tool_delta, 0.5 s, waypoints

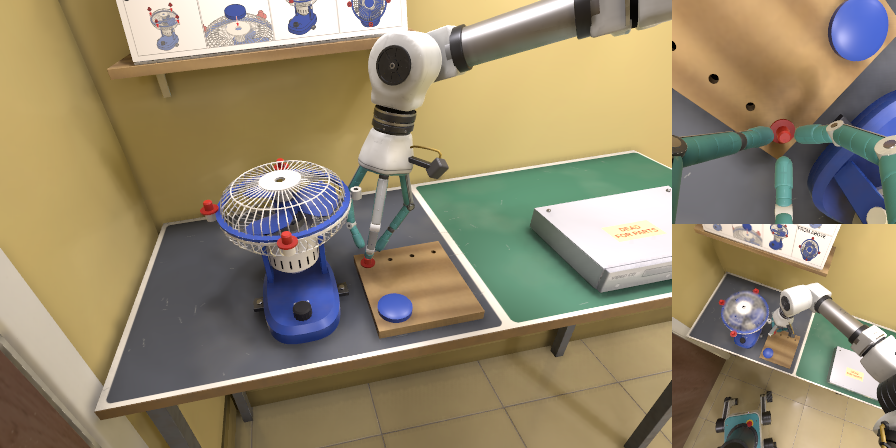R 26 403 508, -19 98 -8, -91 -20 -36, 21, tips 0 -17 200, 15 8 200, -15 8 200. Base. Camera 454, -4 57 82, 100 8 0

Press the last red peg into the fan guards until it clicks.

R501500517500500500500t500500500i499500500m501500500 B500500500
